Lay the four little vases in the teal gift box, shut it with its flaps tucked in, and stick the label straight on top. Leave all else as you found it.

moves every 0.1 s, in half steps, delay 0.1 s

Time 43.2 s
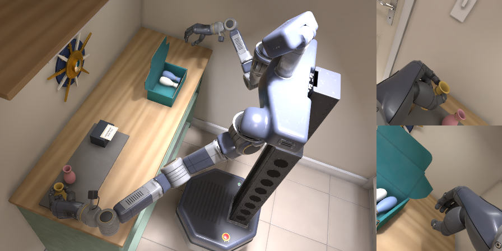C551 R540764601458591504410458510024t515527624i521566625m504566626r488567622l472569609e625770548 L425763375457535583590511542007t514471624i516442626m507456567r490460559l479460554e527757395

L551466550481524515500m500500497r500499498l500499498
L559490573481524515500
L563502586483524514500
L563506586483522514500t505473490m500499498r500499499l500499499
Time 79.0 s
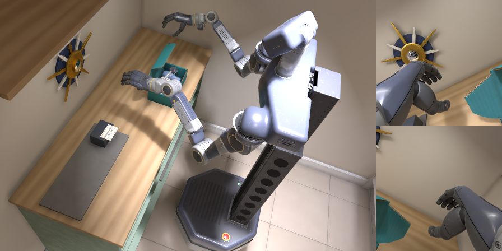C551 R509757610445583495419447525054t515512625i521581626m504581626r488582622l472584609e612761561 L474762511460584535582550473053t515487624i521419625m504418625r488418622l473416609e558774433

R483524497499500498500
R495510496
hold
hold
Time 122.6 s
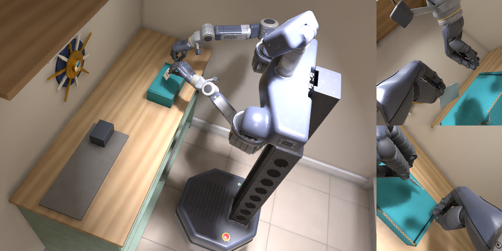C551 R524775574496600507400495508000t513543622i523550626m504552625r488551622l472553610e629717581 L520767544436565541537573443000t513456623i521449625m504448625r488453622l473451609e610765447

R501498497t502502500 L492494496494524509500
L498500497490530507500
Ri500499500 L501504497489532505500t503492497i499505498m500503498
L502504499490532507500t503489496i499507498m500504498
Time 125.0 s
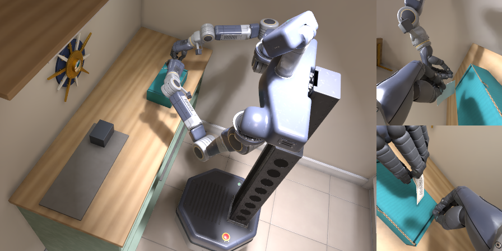C551 R524775574496600508400495508000t513543623i522551626m504553626r488551622l472553610e630717581 L519768547473570566454551427000t512453622i522450625m503450624r488453622l473451609e560773437

R501500494 L503502498501502504500t505487494i498509496m501504498
R500502493i499498499 L506508494501504509500t504493498i499506498m501502499
R497506488 L507514493504504517500t503496499i499505499
R495510482 L509518492506506523500
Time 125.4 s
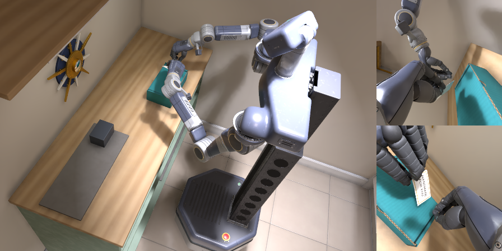C551 R524776573496600508400495508000t513543623i522550625m504553626r488551622l472553610e629717581 L519770546471568567450549429000t512453622i521449625m504450624r488453622l473451609e560774437

R494512477500502500500e489506502 L511522488506510527500
R494514477 L509522489507510529500t504494498m500501500
R494512477 L508524490506510527500i499505498
R495510479 L506522491504508524500
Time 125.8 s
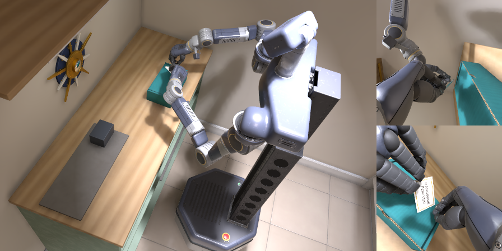C551 R522779569496600508400495508000t513543623i522551625m504553626r488551622l472553610e627719581 L521774545462557573436541435000t512454623i521450626m504451624r488453622l473451609e563776432

R497506485 L504516495504506517500t504491497i499506497m500502499
R499504491 L503508498504504509500t504489496i499508497
L503504498t504487494i499509496m501504498
Ri500499500 Lt504485493i499511495
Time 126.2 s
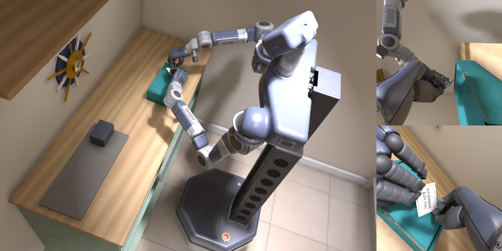C551 R522781566496600508400495508000t513543623i522551625m504553626r488551622l472553610e625721581 L521777544459551576430535438000t513454623i521449626m503449625r488453622l473451609e564777430

Lt504484492i499512494m501505497
Lt504486494i499511496
Lt503491496i499508497m500504498
L502498499499496498500t503496499i499506498m500503499
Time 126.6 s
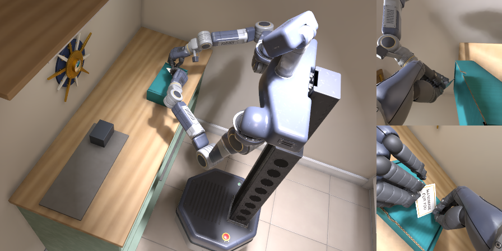C551 R522781566496600508400495508000t513543623i522551626m504553626r488551622l472553610e625721581 L522777544459551576430535439000t513453622i521449626m504449625r488453622l473451609e564777430

L502496499495490496500
Ri500498499 L506494501492484491500t503493498
L508492502491478487500t503490496i499508497m501504498
L508492502491474487500t504488495i499509496
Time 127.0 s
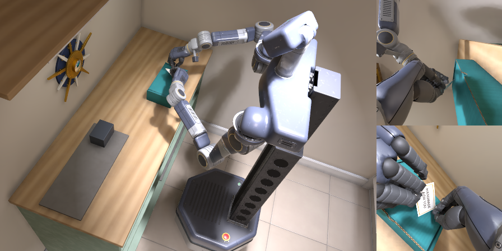C551 R522781566496600508400495508000t513543623i522551625m504553626r488551622l472553610e625721581 L522777545456557569437536431000t513454623i521449626m504449625r488453622l473451609e565777430

L507492503490474485500t504486494i499510496m501505498
L507492503490474485500t504485493i499511495m500505497e516496520
L507492503488472486500t504483492i499512495m500506497
L507496503488474486500t503490496i499509497m500504498
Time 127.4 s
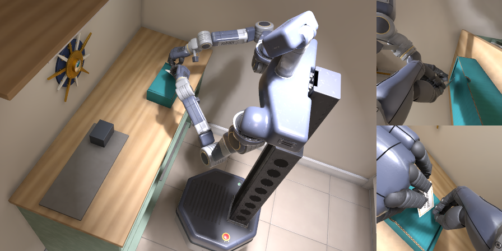C551 R522781566496600508400495508000t513543623i522551625m504553626r488551622l472553610e625721581 L523776545450567555457536417000t513453622i522449625m504449625r488453622l473451609e568777432

L503498501491476487500t503496499i499505498m501503499
L500500500493480490500
L502500499496486493500t503494497i498506497
L501500497t503491496i498507497m500504498
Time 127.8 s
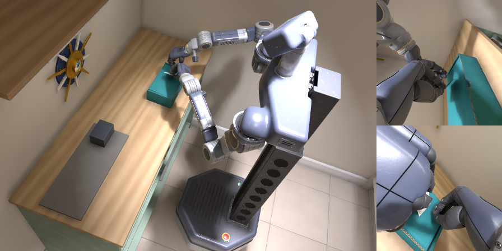C551 R522781566496600508400495508000t513543623i522551625m504553626r488551622l472553610e625721581 L523776546448575542474533409000t513454623i522449626m504449626r488453622l473451609e571776436

Lt503489495i498509496
Lt504487495i499510496m500505497
Lt504485493i499511495
Lt503492497i500507497m501503498
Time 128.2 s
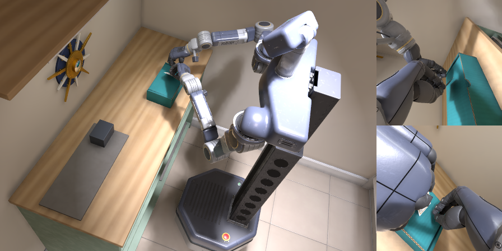C551 R522781566496600508400495508000t513543623i522551625m504553626r488551622l472553610e625721581 L523776545448575540476533409000t513453622i521449625m503449625r488453622l473451609e571776437

R499500496 L503502498t503495499i499506498
L502504496m501503499
R499500491 L499508496t503494498
R499502488 L498514494t503491496i499508497m500504498
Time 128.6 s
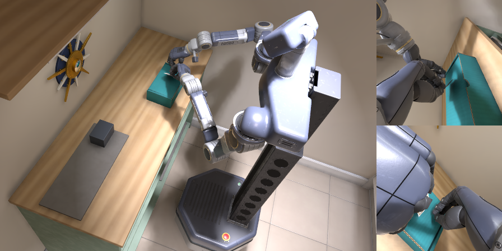C551 R521781566496600508400495509000t513543623i522551625m504553626r488551622l472553610e625721581 L523777545448575541476533409000t513454623i521448626m504449626r488453622l473451609e571776437

R498504487 L500516493t503489495i499510496m500505497
R498504487498498501500 L499516491t504487494i499511495
R498504487 L499514491500500500500t504485493i499512495m501506497
R499504488 L499514491t503492497i499508497m501504498
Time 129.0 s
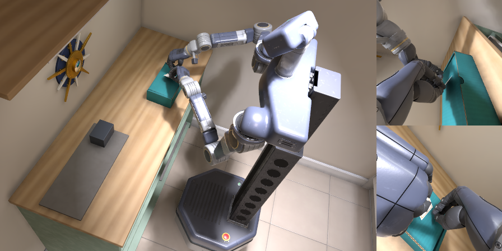C551 R521782564495600507400495508000t513543623i522551625m504553626r488551622l472553610e624723581 L523781544448575541476533409000t513453622i521449625m503449625r488453622l473451609e571777435

R499502488 L498512494t503495499i499506498m501503499
L499506496
Lt503494497
R501498497 Lt503491497i499508497m500504498
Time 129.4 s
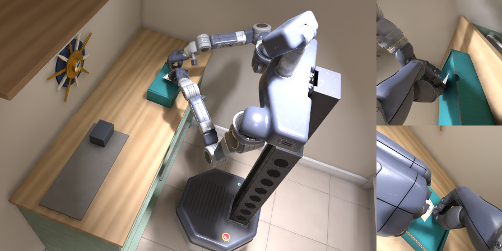C551 R520783562495600507400495508000t513543623i522551625m504553626r488551622l472553610e623724581 L522783543448575540476532409000t513454623i521448626m504448626r488453622l473451609e572777433

Lt503489495i499510496m500505497
Lt504487494i499511495
Lt504485493i499512495m501506497
Lt504487495i499510496m501505498
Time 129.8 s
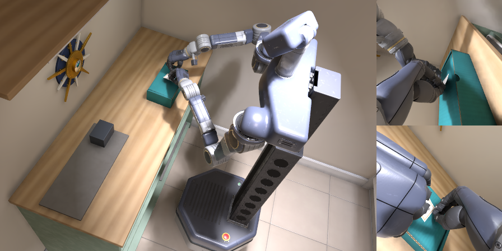C551 R520783562495600507400495508000t513543623i522551625m504553626r488551622l472553610e623724581 L522783543448575540476532409000t513453622i521449625m504449625r488453622l473451609e572777433

Lt503494498i500506497m500503498
L501498497t503496499i500506498
Lt503495498m500503498
Lt503493497i499508497m501504498
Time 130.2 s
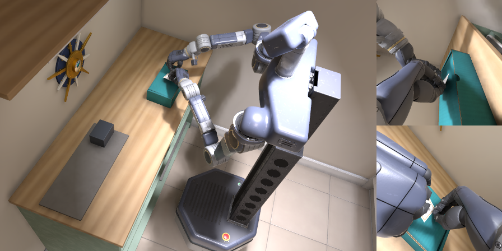C551 R520783562495600507400495508000t513543623i522551625m504553626r488551622l472553610e623724581 L522783543448575540476532409000t513453623i522448626m503449625r488453622l473451609e572777433

Lt503490496i498509496
Lt503488495i498510496m501505498
R502500496 Lt504485493i498511495m501506497
R500502493 L501500497t503492497i499508497m500504498
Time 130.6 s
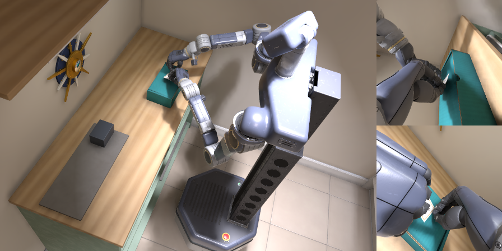C551 R520783562495600507400495508000t513543623i522551625m504553626r488551622l472553610e623724581 L522783543448575540476532409000t513453622i521449626m504448625r488453622l473451609e572777433

R498508489503500501500 L501502497t503496499i499506498
R497512485 L501504497
R499512484
R500512490500502500500 Lt503492497i499508497
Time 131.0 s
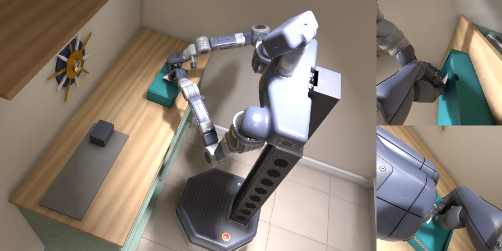C551 R520785560495600508400494508000t513543623i522551625m504553626r488551622l472553610e622726581 L522784543448575540476532409000t513454623i521448626m504449625r488453622l473451609e572777433

R501510497 L503498498t503490496i499509496m501504498
R502506499 Lt504488495i499510496m501505498
R502504499 Lt504486494i499511495m501506497
Lt504489495i499509496m500505497
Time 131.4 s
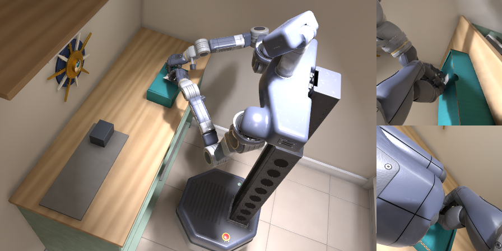C551 R519787560495600508401494508000t513543623i522550625m504553626r488551622l472553610e622728580 L522784543448575540476532409000t513453622i522449626m504449626r488453622l473451609e572777433

Lt503496499i498506498m500503499
Li498505498m500503498
hold
Lt503494497i499507497
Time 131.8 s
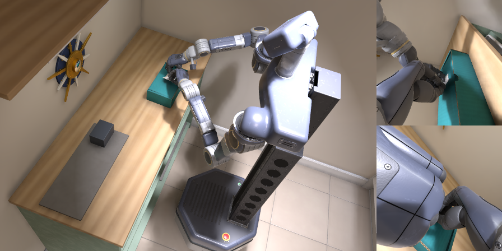C551 R519787560495600507401494508000t513543623i522550625m504553626r488551622l472553610e622728580 L522784543448575540476532409000t513453623i521449626m503449625r488453622l473451609e572777433

Lt503491496i499508497m501504498
Lt504489496i499509497m501505498
Lt504487495i499510496
Lt503490496i499509496
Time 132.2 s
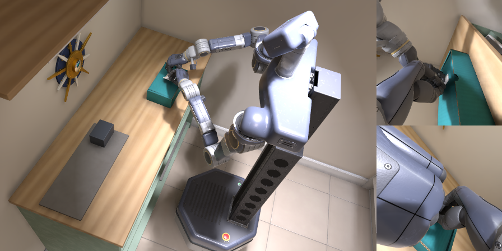C551 R519787560495600507401494508000t513543623i522550625m504553626r488551622l472553610e622728580 L522784543448575540476532409000t513453622i522449626m504448626r488453622l473451609e572777433

Lt503496498i499506497m500503498
R502506499t501502499
R503506501
R504508502t501502499i500500501e498496501 Lt503494498m501504498
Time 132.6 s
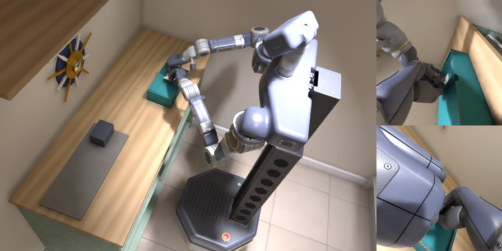C551 R519787560494600507401494508000t513543623i522549625m504553625r488551622l472553610e622728580 L522784543448575540476532409000t513453622i522449625m503449625r488453622l473451609e572777433

Lt503492497i498508497
Lt503490496i498509497m501505498
Lt503495499i499506498m500503499r500496500l500496500
hold
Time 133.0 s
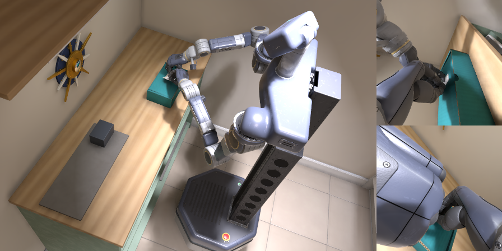C551 R519787560494600507401494508000t512543623i522549625m504552625r488551622l472553610e622727580 L522784543448575541476533409000t513453622i521448626m504448626r488453622l473451609e572777433

hold
Lr500503500l500503500
hold
hold
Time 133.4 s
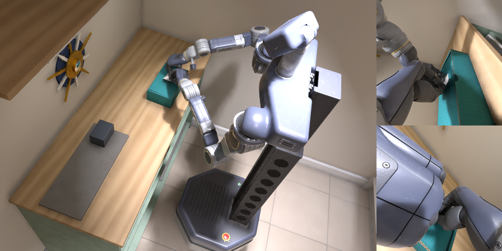C551 R519787560494600507401494508000t512543623i522549625m504552625r488551622l472553610e622727580 L523784543448575541476533409000t513453623i522449626m504449625r488451622l472449609e572777433

Lt503497499i499504498m500501499r500499500l500499500
L502498499t503505500i500498499m500495499r499492501l499494500
L503496501t502514501i500489500m500487501r499483502l499486501
L506496501t502517502i500488500m500487501r500488500l500485500
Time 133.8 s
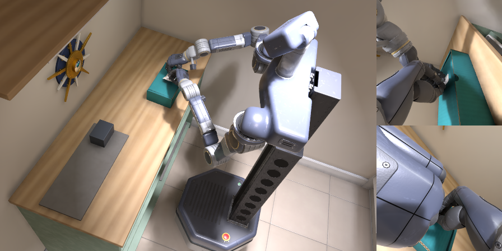C551 R519787560494600507401494508000t512543623i522549625m504552625r488551622l472553610e622727580 L523784543448575540476533409000t513454622i522447625m504447624r487448622l472447609e572777433

Rt501502499 L507496500t502515502r501492499
L506496498t500509501r501496499l501494499
L504498499t500503500
L504498499l500499500
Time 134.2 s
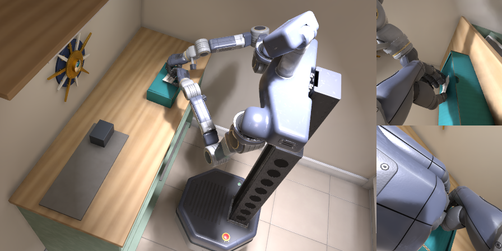C551 R519787560494600507401494508000t512542623i522549625m504552625r488551622l472553610e622727580 L524783544448575541476532409019t515470624i522436625m504436626r488437622l473434609e572777433

hold
hold
hold
hold
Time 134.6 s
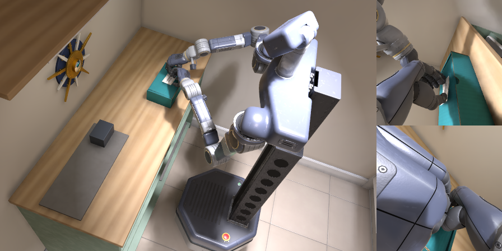C551 R519787560494600507401494508000t512542623i522549625m504552625r488551622l472553610e622727580 L524783544448575541476533409020t515471624i522436625m504436626r488435622l472433609e572777433

hold
L499500498
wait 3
R499508498 L499494488t500508501i499492500m500491500r500491500l500491500
R493508497 L498490475t500510501i499490500m500490500r500490500l500490500
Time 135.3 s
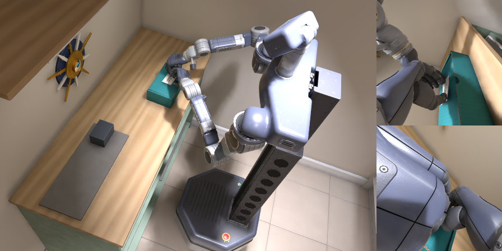C551 R519787560494600507401494508000t512542623i522549625m504552625r488551622l472553610e622727580 L524783544448575541476532409020t515471624i521436625m504436626r488435622l472433609e572777433

R488506489i501502501 L496480455t500509500
R483506478t502506498i500501500m500499499 L494470434i500496500
R484506470t504515495i500497498m501497498 L497460417
R488506465t505522491i499493496m501495497 L503454408
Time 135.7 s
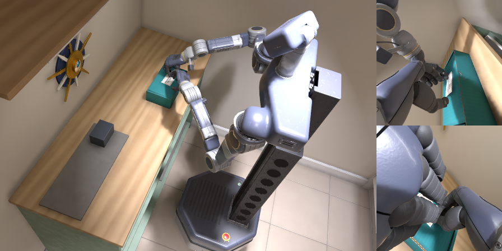C551 R516787558495600508401494509000t512542623i522546624m504552625r488551622l472553610e618728580 L523778532448575541476533409039t515480624i521426625m504426626r488426622l472424609e573779428

R489506462t505521492 L507452406
R489504462i498493497 L508454412
R490506463e472508497 L506464431
R493506464t505517493i497493497m500494497 L503476454
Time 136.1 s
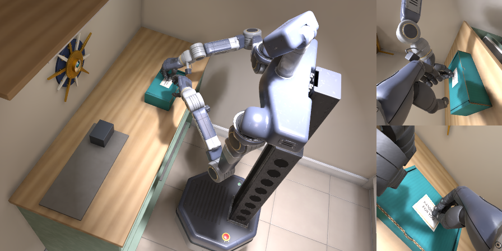C551 R514787550495600508401494509000t512547622i522546623m504553625r488551622l472553610e613731579 L524768513448575541476533409040t515481624i521426625m504426626r488426622l472424609e576781418

R509506470 L502488477
R523506480
R528506498t505513494i500494497m501494497
R525506515t504504498i501498499m500497499
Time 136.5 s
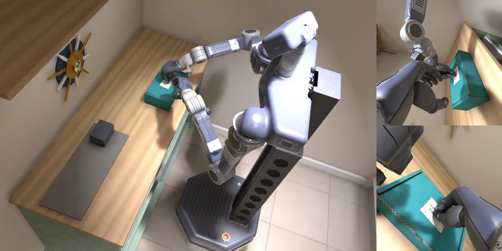C551 R515787546494600508401494508000t511548622i521547624m504554625r488551622l472553610e612733579 L524766509448575541476533409040t515481624i521426625m504426626r488426622l472423609e577782417

R521506527t503497501i501502501m500499500
R517506532
R515506536t502498500
R515506536
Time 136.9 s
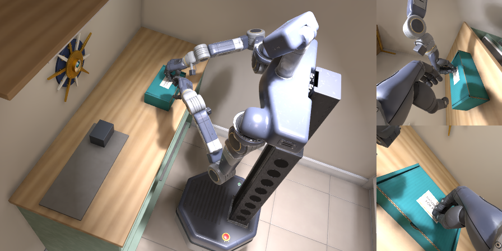C551 R519787551494600507401494508000t512545622i522548625m504554625r488551622l472553610e618731579 L524765509448575541476533409040t515481624i521426625m504426626r488426622l472424609e577782417

R515506536e519480504
R514506534i501502501
R511506527
R508506516m500499500
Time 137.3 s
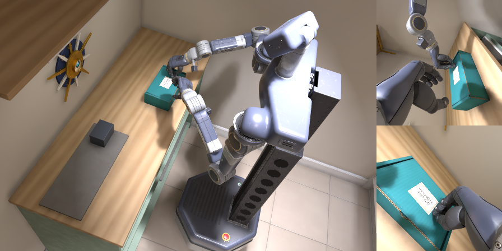C551 R521787558494600507401494508000t512545622i522548625m504554625r488551622l472553610e623728580 L524766509448575541476533409040t515481624i521426625m504426626r488426622l472423609e577782417

R507506510
hold
Rm500499499
hold
R503504505m501498499
R503500505
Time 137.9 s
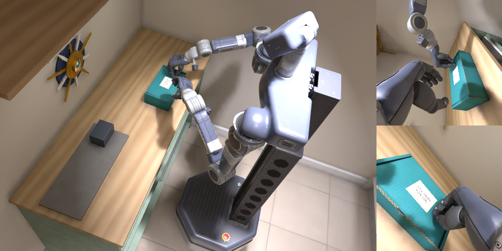C551 R522787559494600507401494508000t512544622i523549625m503554625r488551622l472553610e624727580 L524766509448575541476533409040t515481624i521426625m504426626r488426622l472424609e577782417

R502494503
R498484494
R490476482t501500500
R480482467
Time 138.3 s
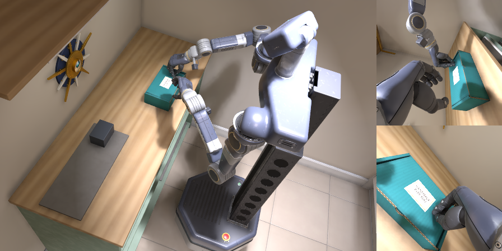C551 R522786559495600507401494509000t512544622i523550626m504553625r488551622l472553610e624726580 L524766509448575540476532409040t515481624i521426625m504426626r488426622l472423609e577782417

R470492452
R467498448 L501500497
R466500450e443510498
R470504455t501501500i499500500
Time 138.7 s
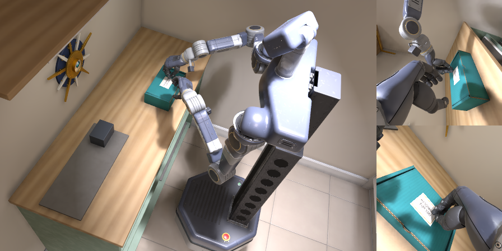C551 R516784551495600508401495508000t512544622i523550626m504553625r488551622l472553610e614728580 L524766509448575540476533409040t515481624i521426625m504426626r488426622l472423609e577782417

R477508462
R490512478
R497516492i500499500
R502514499
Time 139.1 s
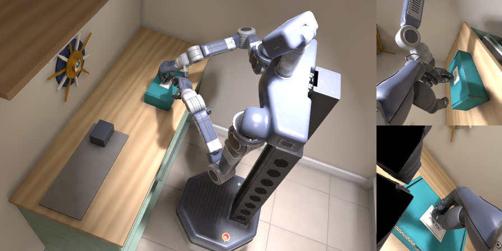C551 R510786543495600508401495509000t512544622i522550626m504553625r488551622l472553610e606731579 L524766509448575540476532409040t515481624i521426625m504426626r488426622l472423609e577782417

R502508499
R503508498
hold
R503504498
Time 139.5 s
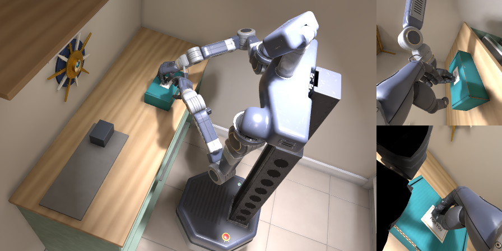C551 R510787543494600508401494509000t512544622i522549625m504553625r488551622l472553610e606732579 L524766509448575541476533409040t515481624i521426625m504426626r488426622l472423609e577782417

R505498497
R509490496
R514484493
R520488491
R524498489
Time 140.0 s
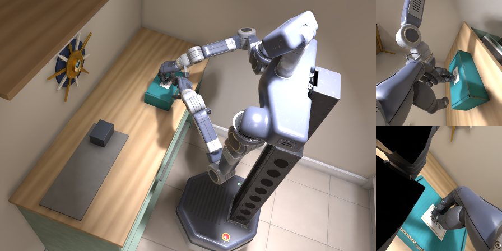C551 R512785543495600508401495509000t512544622i523550626m504553625r488551622l472553610e607732579 L524766509448575540476532409040t515481624i521426625m504426626r488426622l472424609e577782417

R517510493e509502499
R507516496
R501514497
R501508497
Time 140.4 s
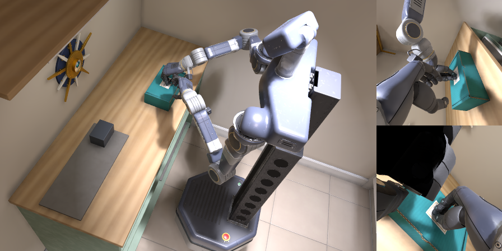C551 R515787542495600508401494509000t512544622i523550626m504553625r488551622l472553610e609732579 L524766509448575540476532409040t515481624i521426625m504426626r488426622l472423609e577782417

hold
hold
R502508499
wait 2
R504488499t501501500m500499500
